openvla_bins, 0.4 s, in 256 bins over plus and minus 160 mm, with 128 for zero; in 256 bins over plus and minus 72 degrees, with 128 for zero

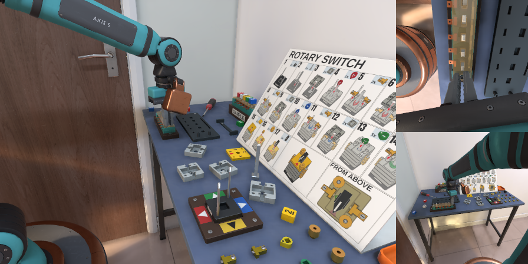R -100 -35 790, 0 91 41, 84 -22 49, 7. Camera 1119, 0 -91 -40

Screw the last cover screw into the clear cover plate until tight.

128 128 128 128 200 160 1
